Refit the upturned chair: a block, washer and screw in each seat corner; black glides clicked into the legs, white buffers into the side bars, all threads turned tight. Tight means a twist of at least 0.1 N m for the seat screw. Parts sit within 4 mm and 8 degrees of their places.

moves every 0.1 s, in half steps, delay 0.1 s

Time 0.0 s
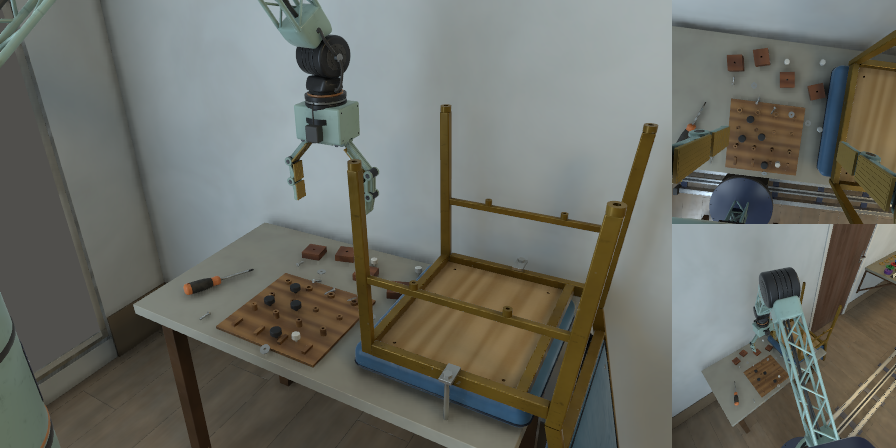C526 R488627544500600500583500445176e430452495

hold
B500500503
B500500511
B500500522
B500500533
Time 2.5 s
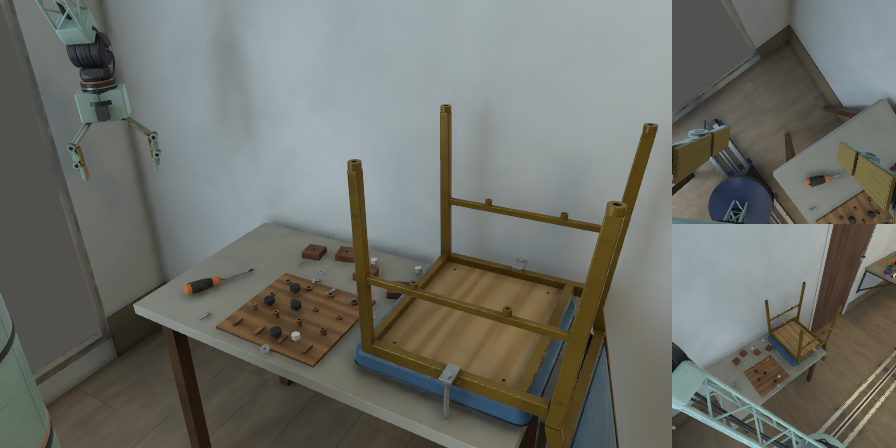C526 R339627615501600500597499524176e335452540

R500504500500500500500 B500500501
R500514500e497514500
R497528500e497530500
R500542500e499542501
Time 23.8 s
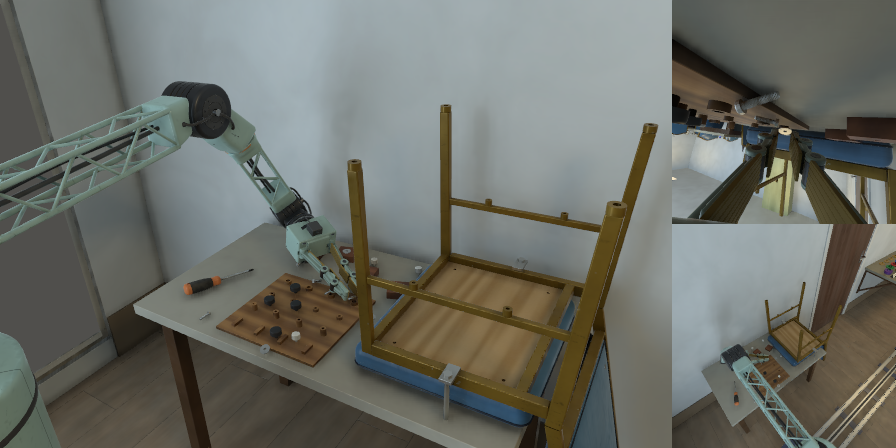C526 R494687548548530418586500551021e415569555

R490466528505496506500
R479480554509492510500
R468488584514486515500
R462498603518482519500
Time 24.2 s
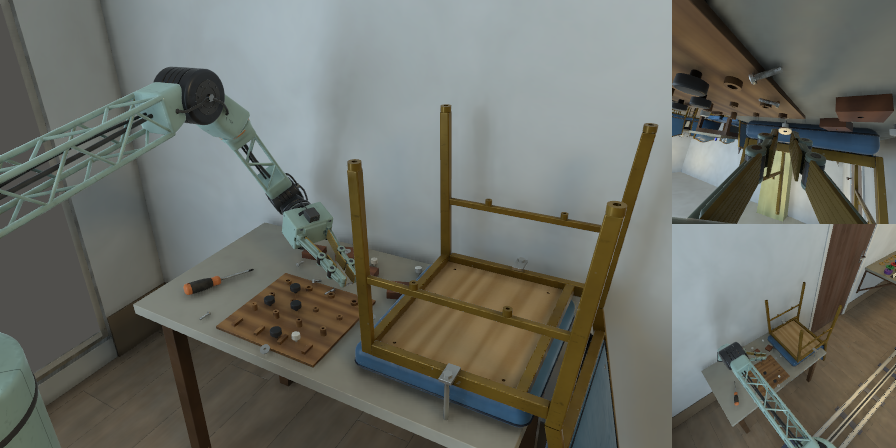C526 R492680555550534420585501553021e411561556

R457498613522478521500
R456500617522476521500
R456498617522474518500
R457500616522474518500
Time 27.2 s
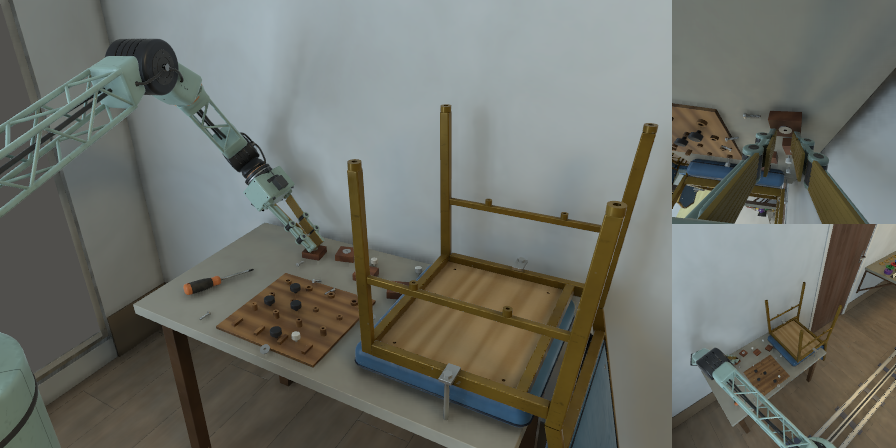C526 R469685611560569459556501583028e387546564

R496466493514512501500
R492476486528522501500
R489490480538534503500
R484500480544542506500
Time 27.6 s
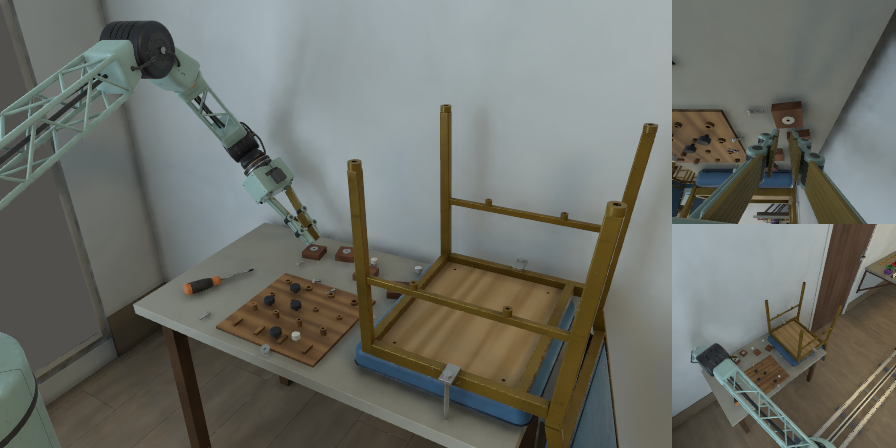C526 R468679609557573462562492578020e388537561

R484508477544548509500
R484506474544550509500
R484506477541550512500
R484504477539552516500
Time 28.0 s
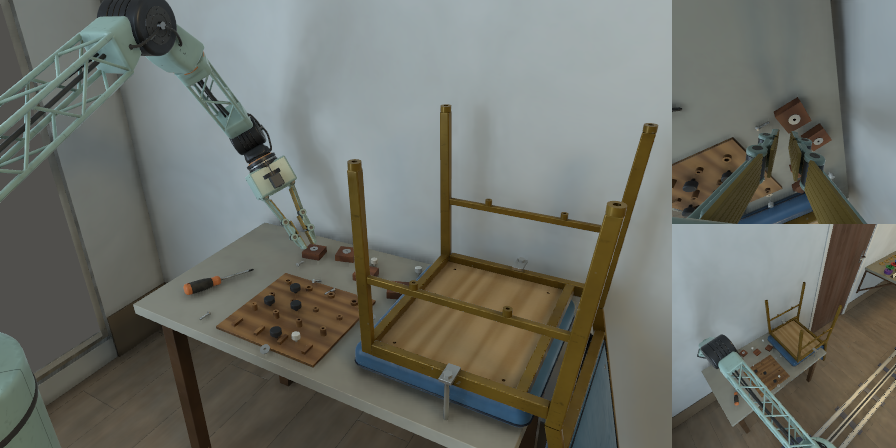C526 R464680603542587473586471542020e393524553

R484506477538554517500
R484506477535554517500
R484508477532556520500
R487506477529556522500
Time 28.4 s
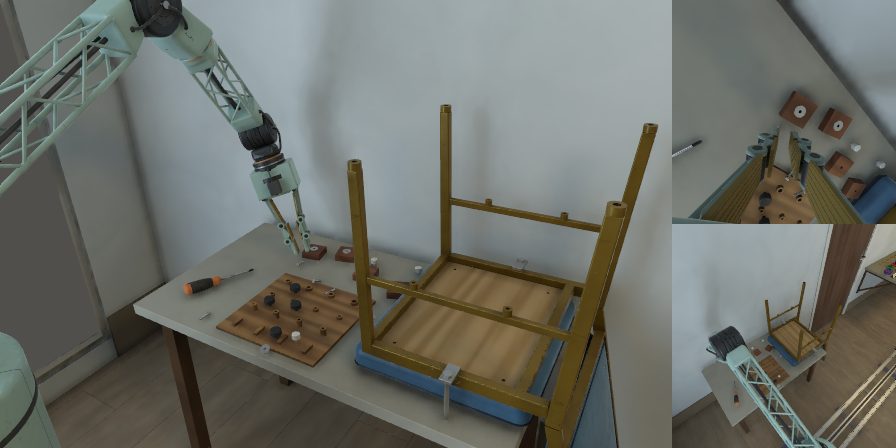C526 R461682599525596484597474497020e400514544

R487506477526556522500
R484506477523556522500
R488504481518546522500
R492504488512534519500
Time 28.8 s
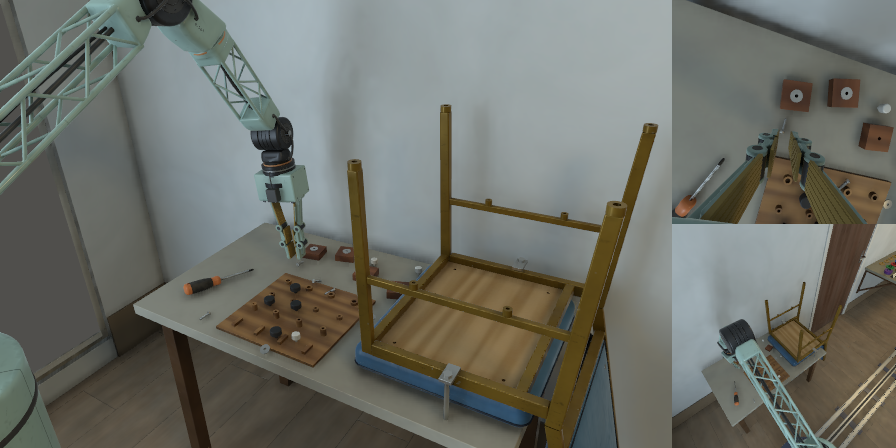C526 R458683593507600496588492454020e408508535

R495502494508518512500
hold
hold
R503502500499500501500
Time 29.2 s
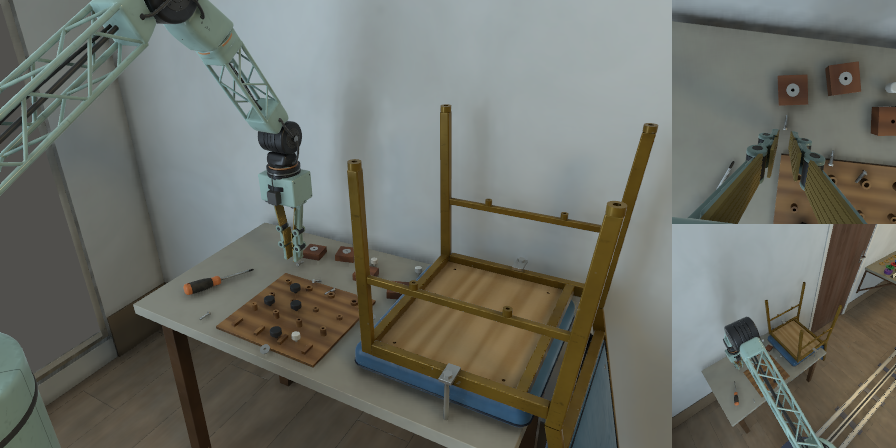C526 R457683592501600501583500444020e413506532

R500500500
R500500500
R500502500
R500514500
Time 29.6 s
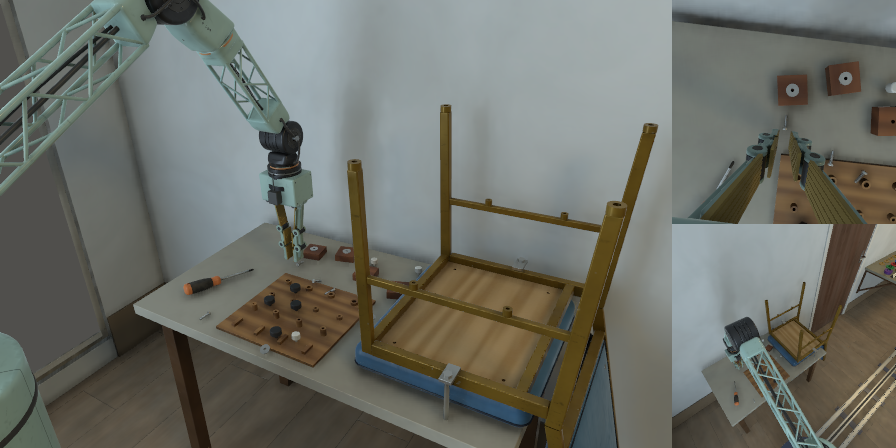C526 R457683592500600500583500444020e413507532

R499526499
R500532500
R500530500
R500522500
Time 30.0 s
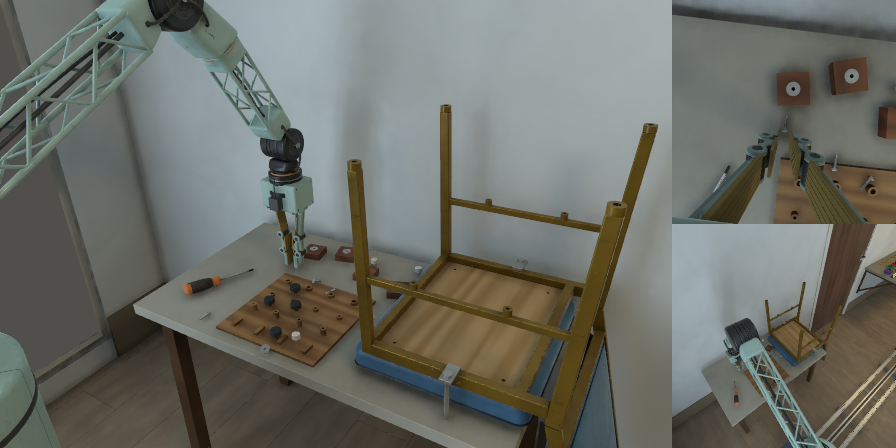C526 R457689592500600500583500444020e414510533

R500512500
R500506500
hold
hold
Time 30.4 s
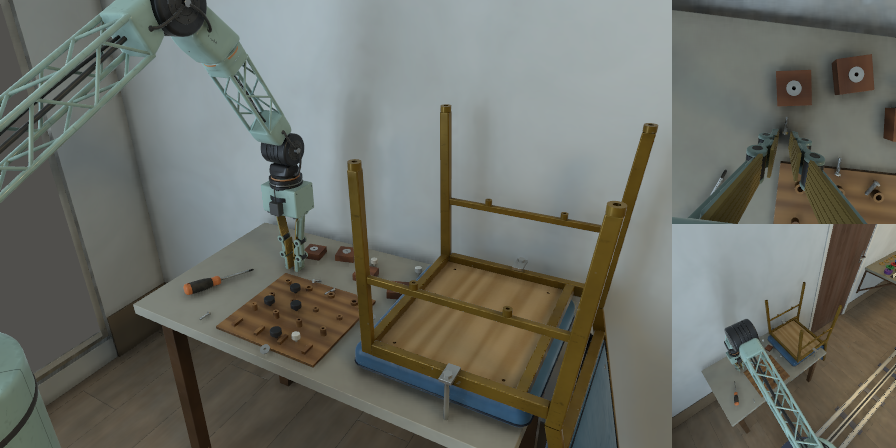C526 R457691592500600500583500444020e415513534

hold
R500500500500500500488
hold
hold
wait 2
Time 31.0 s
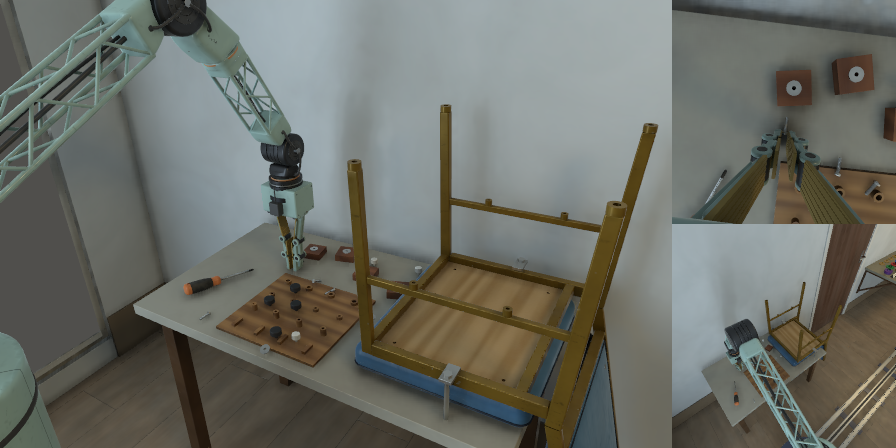C526 R457691592500600500583500444010e415513534

hold
R500500500500500500497
hold
hold
R500484500
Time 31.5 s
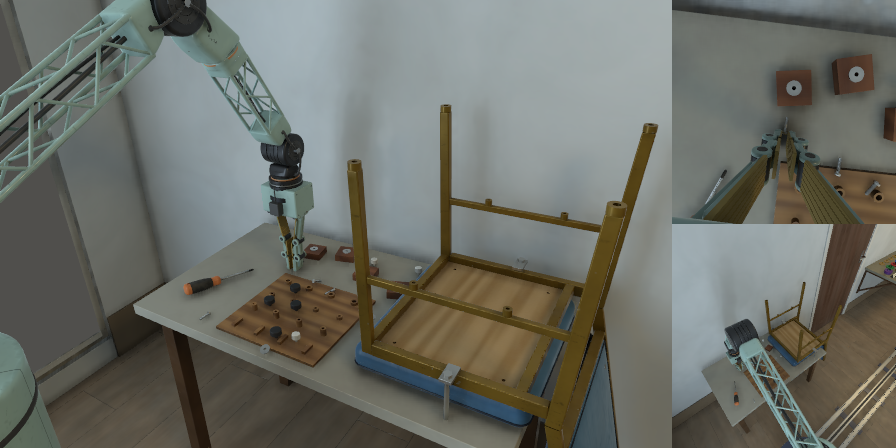C526 R457691592500600500583500444009e415513534

R501466501499498499500
R503448506489490494500
R504446513475482488500
R508456520458474481500
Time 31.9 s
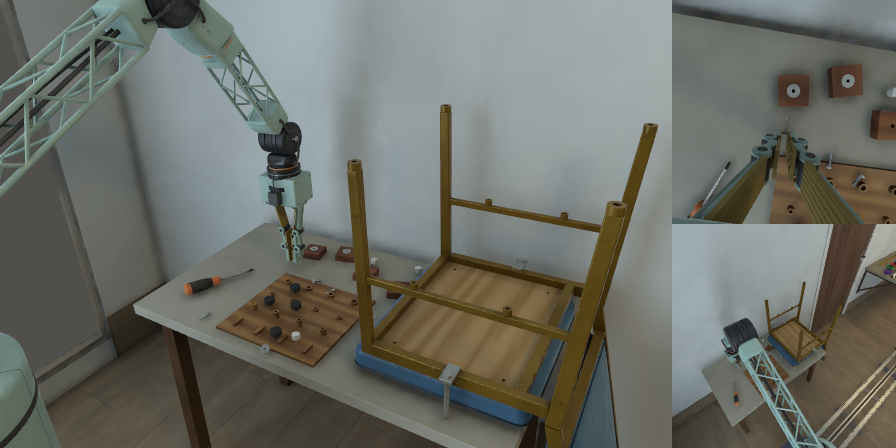C526 R457683593503600495585495448009e412509534

R512468525449468477500
R514476527444466475500
R515474525443464476500
R513482526444460478500
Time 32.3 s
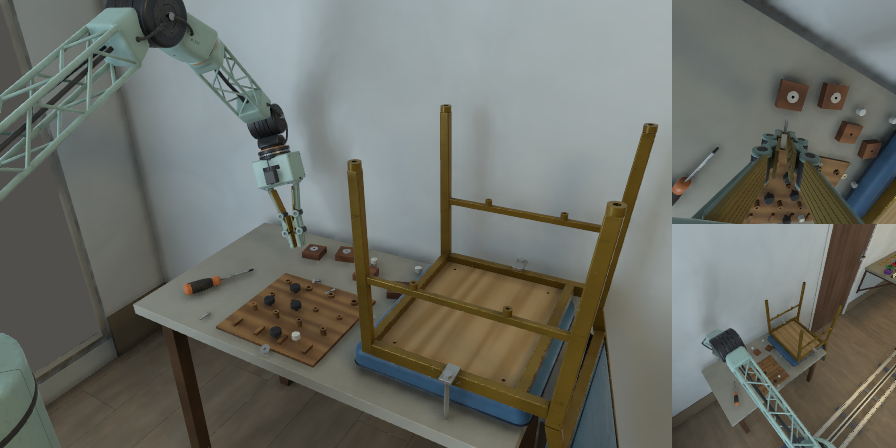C526 R460675598521591464592469476009e401519547

R512490525446456479500
R510496526447454481500
R510502526447454484500
R510506523447454484500
